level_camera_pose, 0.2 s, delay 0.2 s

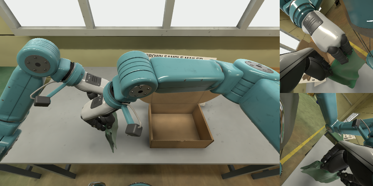R -109 342 171, 1 100 3, -100 1 6, 0, tips 13 34 125, 22 49 125, 3 49 126. L -112 342 253, 0 100 10, -99 1 -10, 0, tips 16 -33 125, 21 -48 125, 7 -48 125. Base. Head 0 48. Camera 1465, 0 74 67, 100 0 0
R473586293501600503400501506000t500500500i500500500m500500500 L472585313500600510401501490000t500500500i500500500m500500500 B500500500 E500500

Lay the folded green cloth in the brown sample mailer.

Rt506538483i497479488m503487492 Lt503465484i497522488m498510494 B540391502
